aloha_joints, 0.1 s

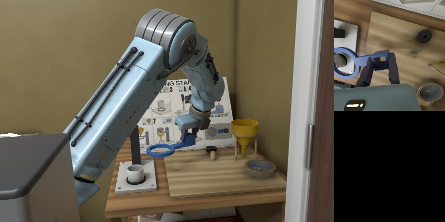R joints 66 38 34 90 -10 54 96, 530 -349 959, 40 19 -90, 45 -90 1, 32. Torso joints 458. Base. Camera -346 -194 1258, 97 -8 -23, -9 -99 -5
[1.151, 0.670, 0.592, 1.565, -0.168, 0.935, 1.681, 0.45, 0.458, 0.000, 0.000, 0.000]

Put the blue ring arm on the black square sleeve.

[1.168, 0.679, 0.674, 1.451, -0.281, 1.169, 1.496, 0.33, 0.458, 0.000, 0.000, 0.000]
